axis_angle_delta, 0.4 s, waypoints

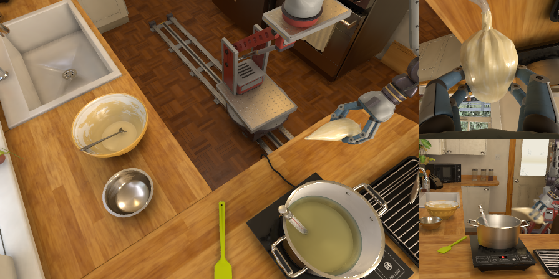R 739 -305 176, -10 -61 -79, 98 -18 1, 58, tips 19 -39 146, 18 35 146, -18 32 146, -18 -33 146. Base. Camera 935 -845 875, -47 21 -86, 49 87 -5

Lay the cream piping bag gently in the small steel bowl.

position: 0.0 0.0 0.1; gripper: 4.2; thumb: 0.0 0.7 -0.1; index: 0.0 -1.0 -0.1; middle: 0.0 -0.8 -0.1; ring: 0.0 0.8 -0.1
base: 2.9 0.3 -11.2
